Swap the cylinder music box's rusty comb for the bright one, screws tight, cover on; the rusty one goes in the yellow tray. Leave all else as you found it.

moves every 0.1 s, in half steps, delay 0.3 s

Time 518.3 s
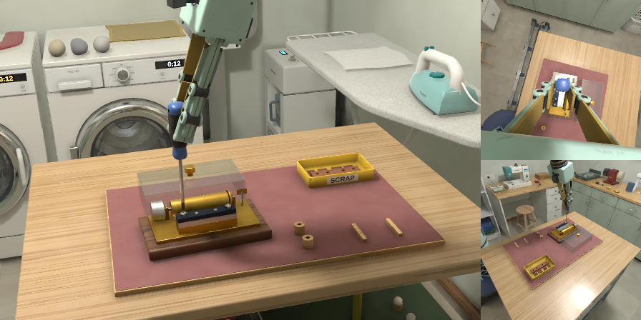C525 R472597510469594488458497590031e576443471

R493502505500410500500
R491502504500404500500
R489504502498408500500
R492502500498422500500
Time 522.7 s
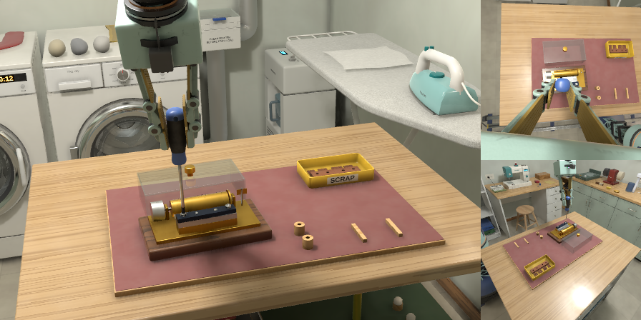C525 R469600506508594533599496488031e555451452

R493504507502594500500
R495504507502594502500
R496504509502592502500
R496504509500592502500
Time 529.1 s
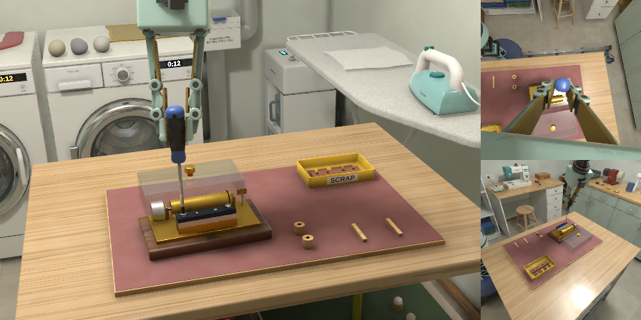C525 R469600512497594465400498503031e557461486

hold
R498506500
hold
hold
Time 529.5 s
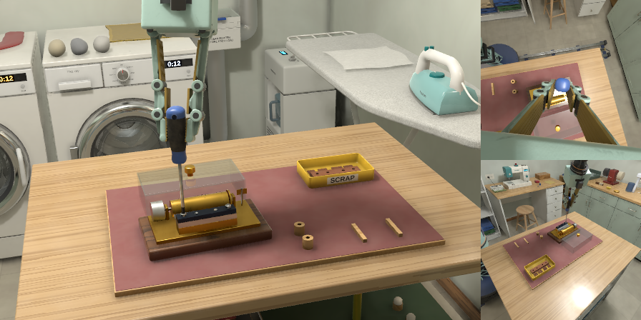C525 R470600512493594465401497512031e559459485

R502506498502528500500
R504506499502558500500
R509508498502578502500
R507508495500588498500
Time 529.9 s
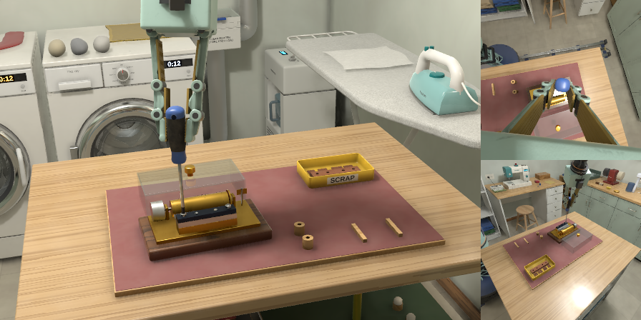C525 R469600512492594466402499519031e560458485

R507506495501588496500
R505506495501582496500
R505506495498574498500
R503506494498568498500
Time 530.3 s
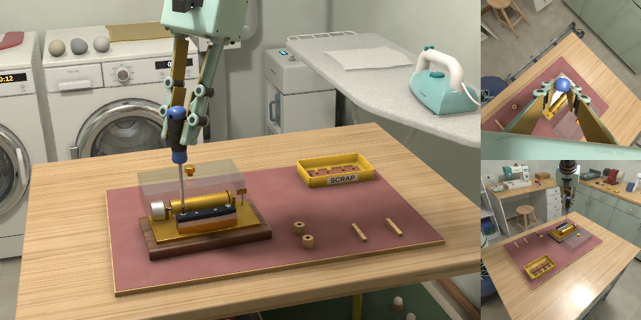C525 R471600511472593478432497573031e572448478

R501506494498562498500
R499506494499556496500
R499506496498550498500
R501506496498546500500
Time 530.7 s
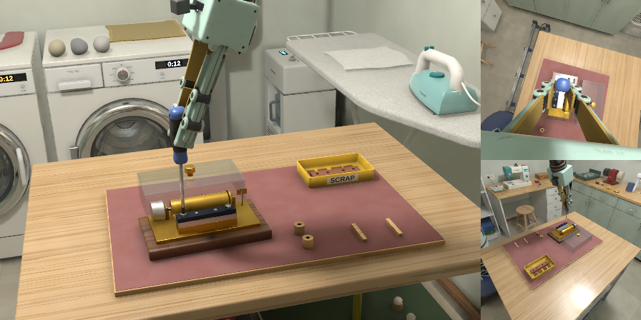C525 R472600510465593495478497597031e577442469

R501506496498542500500
R499506496498538500500
R499506496498536500500
R499506496500536500500
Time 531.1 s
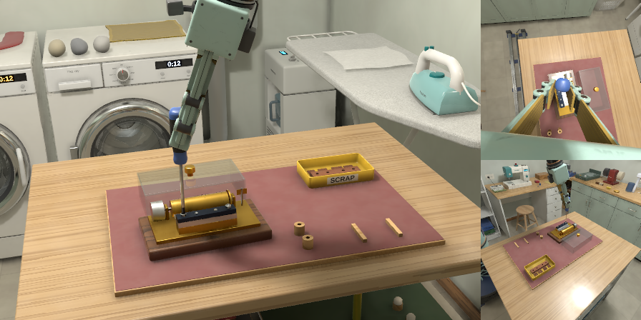C525 R472600509465594507513497599031e577440463

R499506496498536500500
R496506497498536500500
R499506496498538502500
R499506496500538502500
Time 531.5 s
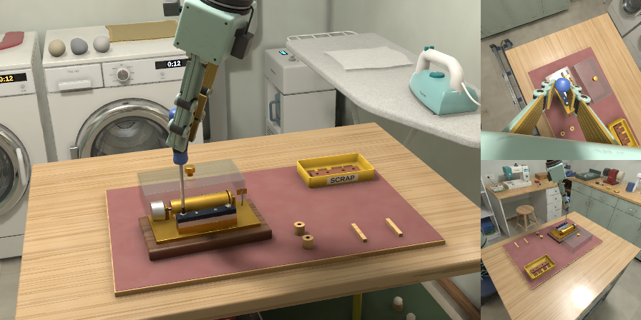C525 R472600508469594516539497592031e576440459

R497506495500540500500
R497506495498544500500
R496506497498548500500
R496506497498550502500
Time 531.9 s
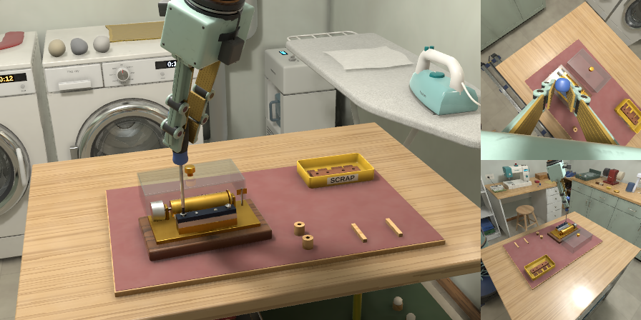C525 R472600507475593525564497577031e573440455

R496506497498556502500
R494506497498562500500
R493506497498572500500
R493506497500580502500
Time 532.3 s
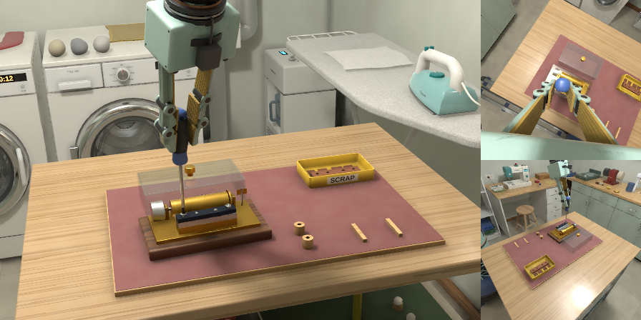C525 R471600506486594532588497547031e567443452

R492506500500586502500
R491506502500590502500
R491506504502592502500
R493506505504594503500
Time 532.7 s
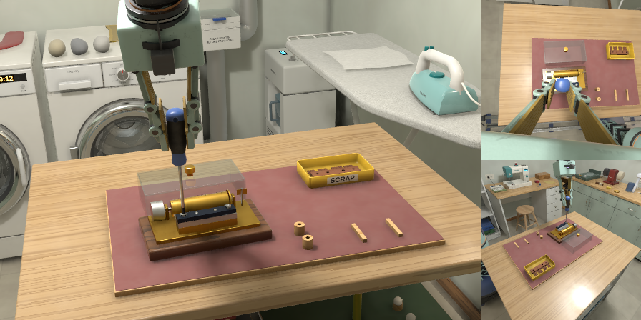C525 R469600506507594534599496490031e555451452

R495506505504594503500
R495506507502594502500
R496506509502594502500
R498506510502594502500
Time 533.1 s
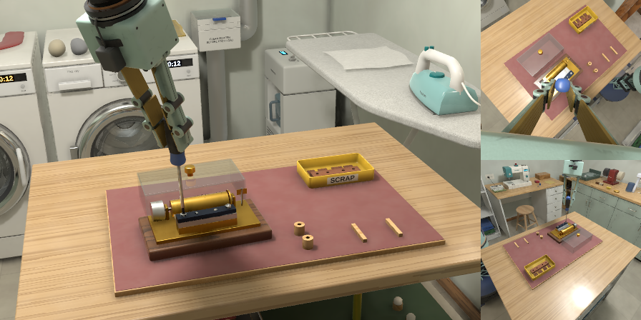C525 R467600506527594522570497429031e542463458

R498506510502588502500
R500506508502576500500
R501506504502552500500
R502506500502526500500
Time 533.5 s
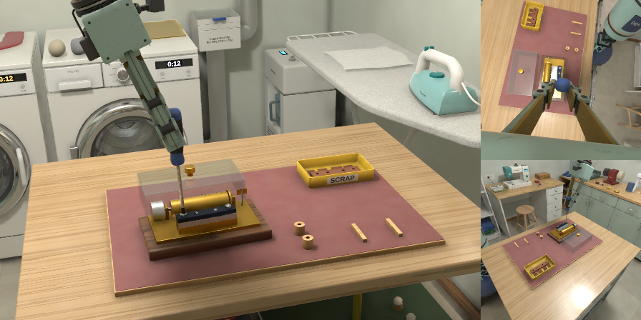C525 R466600508535594500508497400031e536472469

R500506498
hold
hold
R500502498500496500500
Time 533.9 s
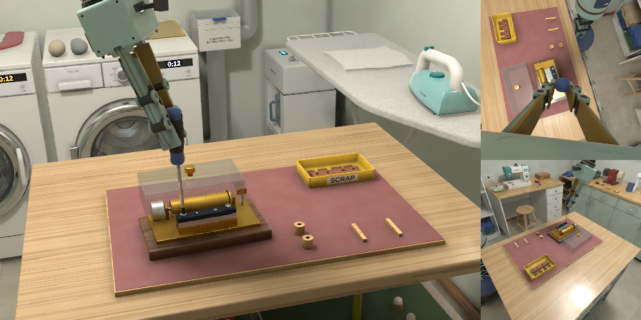C525 R466600509534594492484497401031e537473474

R500496498
R500492498500496500500
R500488500500494500500
R500490498500476500500
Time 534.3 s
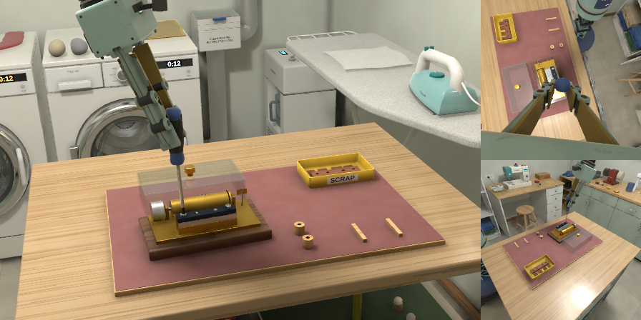C525 R466600509534594493486498401030e537473473

R501492496500454500500
R501496492500434500500
R501498492502420500500
R502498490502414500500
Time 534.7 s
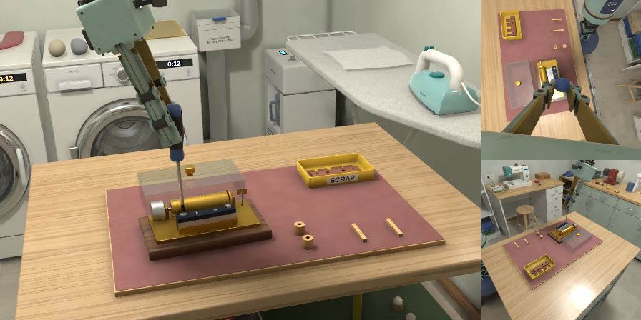C525 R466598508535594498504496400030e537471470

R506498491502412500500
R507498493502412500500
R507498493500414500500
R507498495500414502500
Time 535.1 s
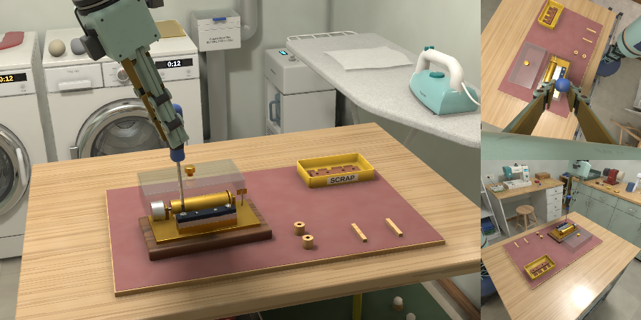C525 R467598507530594519561497421030e541464460

R509498498498416502500
R509496498498424502500
R506498499498440500500
R504502499498466500500
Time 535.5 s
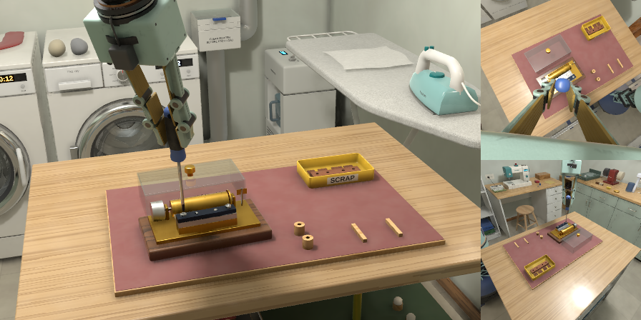C525 R469599506512594533597497475030e552453452

R500506500
R498510502500504500500
R498510500500510498500
R500508500500512498500
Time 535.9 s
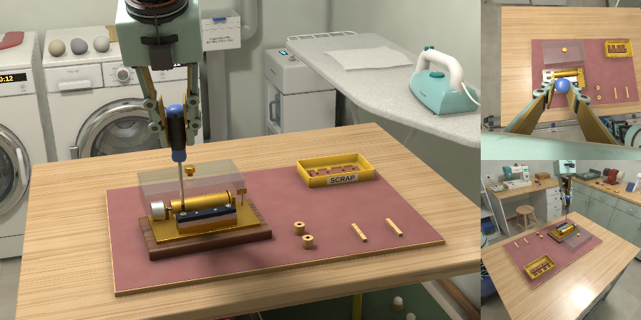C525 R470599506501594534600497503030e559448451

R500508500500512500500
R500506500500514500500
R498506500500516500500
R500506500500512500500
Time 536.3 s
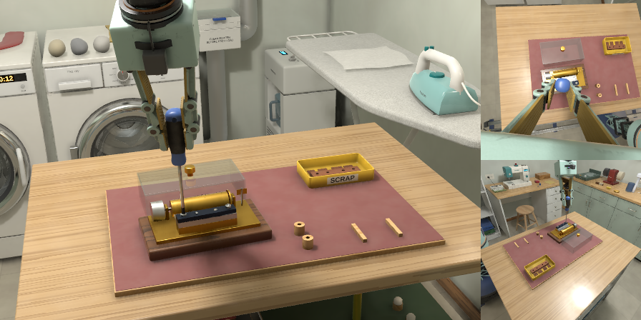C525 R469600506504594535600497496030e556450451

hold
R502506500
hold
R500506500500504498500
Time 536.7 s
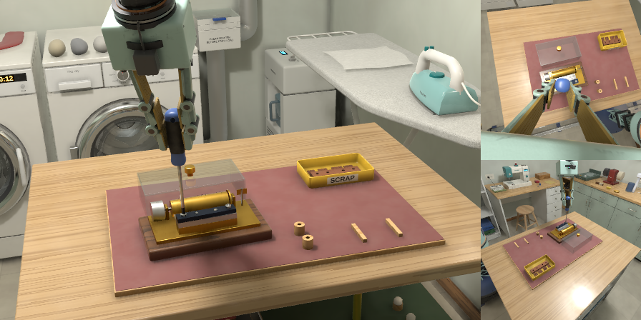C525 R469600506507594534599497488030e555451451

R500508500500524500500
R498508502500546500500
R493508505498564500500
R493508505500574500500
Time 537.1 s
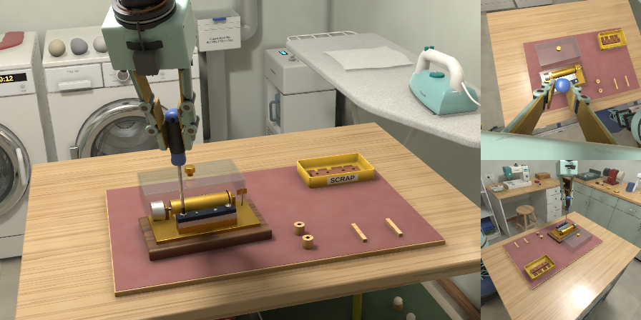C525 R469600505511594534597497476030e553452452

R495508505502578502500
R497508506502578502500
R499508506502580502500
R499508508502580500500
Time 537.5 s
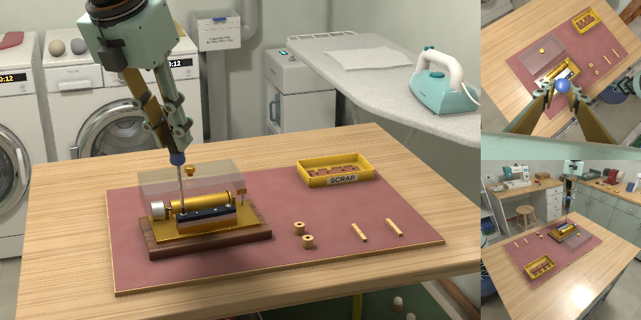C525 R467600506526594524575496434031e543462457

R499508506502580500500
R501508506502578500500
R503508507502570500500
R503508507502558500500
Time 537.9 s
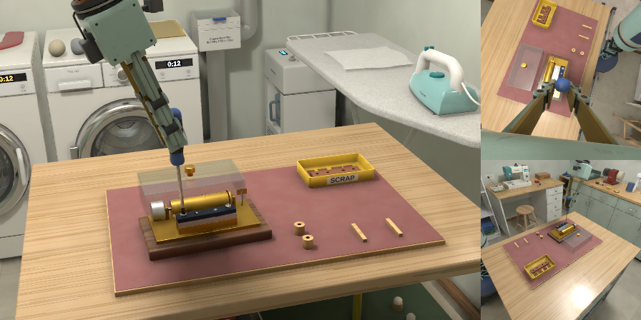C525 R466600508535594506526496403031e537470466

R502508502502534500500
R502508500500514500500
R498500500500496500500
hold
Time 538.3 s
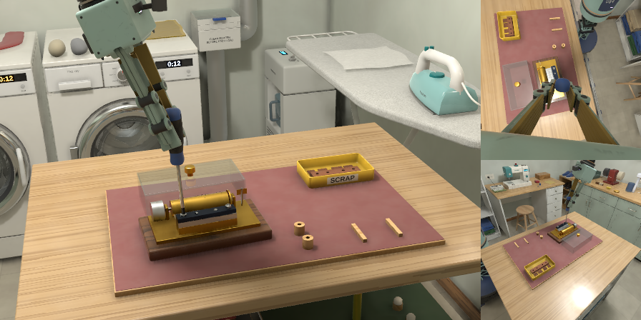C525 R466600509534594492486497401031e537473473

hold
hold
hold
R500498500500498500500
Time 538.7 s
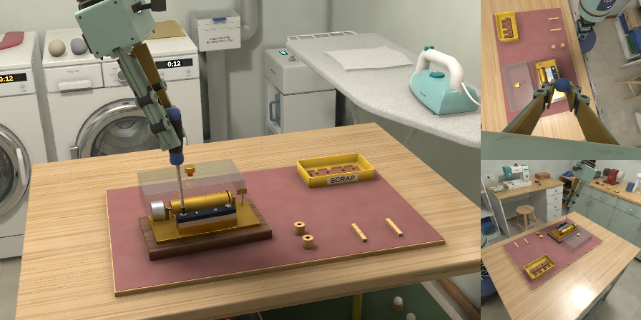C525 R466600509535594493488497401030e536474473

R500496498500496500500
R500492498
R500488498500494500500
R502490498502476502500
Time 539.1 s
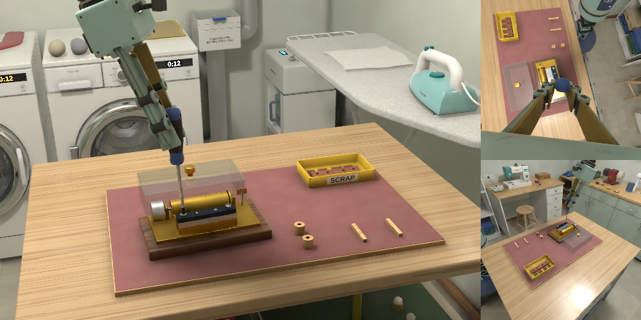C525 R466600509534594493489497401030e536473473

R503494494502456502500
R504496491502434502500
R503498493502420500500
R504498491502414500500
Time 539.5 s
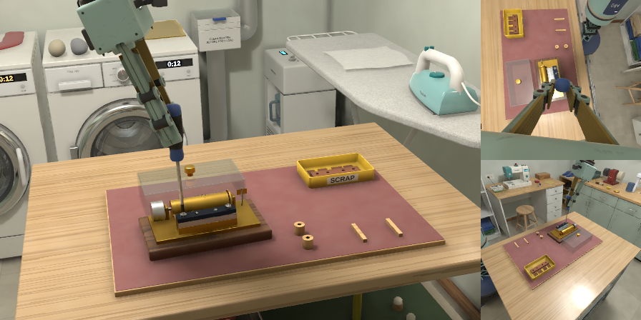C525 R466598508534594499507497400030e538470470

R504498491502412500500
R507498493502412500500
R507498493502414500500
R509498496500414500500
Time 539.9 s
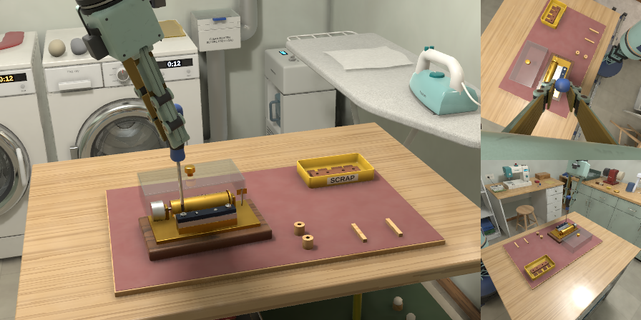C525 R467598507526594522570497429030e543462459

R509498498498416500500
R508498500498426502500
R506498499498440502500
R504500499500466500500
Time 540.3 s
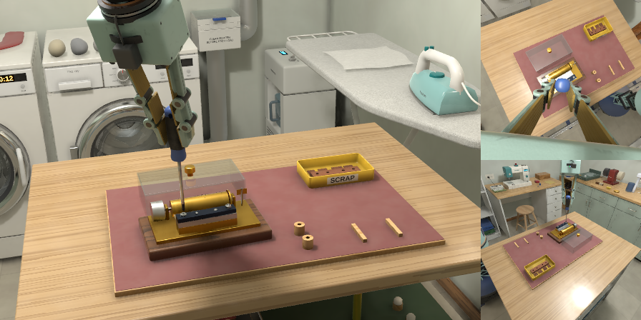C525 R469598506510594533597497478030e554452452

R502506500
R498510500500504498500
R498510500498510498500
R500508500500512500500
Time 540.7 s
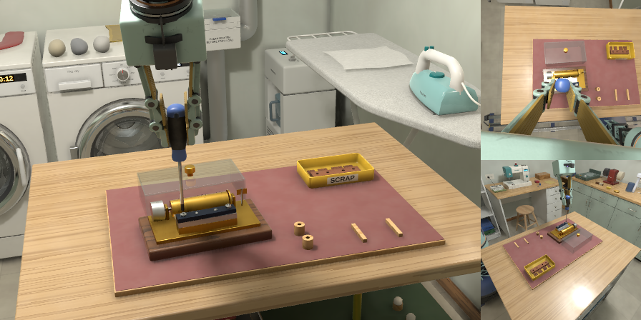C525 R470599506500594535600498507030e560447451

R500508500500512500500
R500506500500514500500
R498506500500516500500
hold
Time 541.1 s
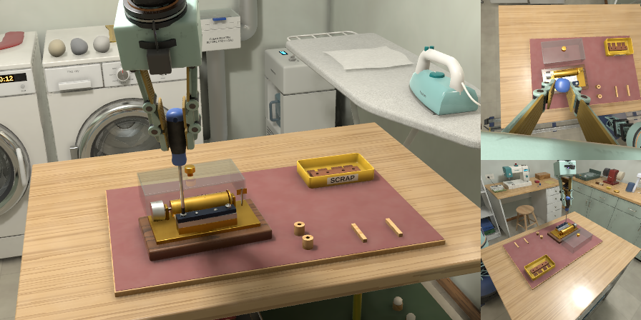C525 R470600506503594534600498499030e557449451

R500506500500504500500
hold
hold
R498506502500524500500
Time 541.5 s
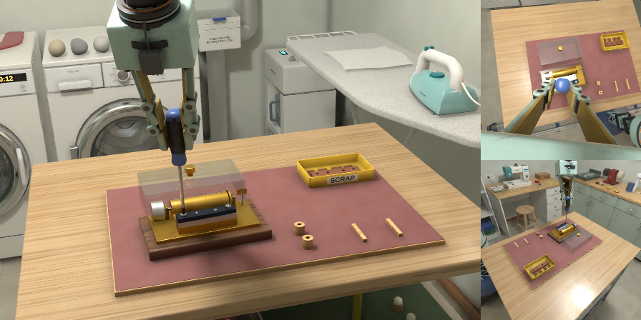C525 R469600506505594534600497491030e556450451

R496506501500550500500
R493508503500568500500
R495508503500578502500
R497508506502582502500
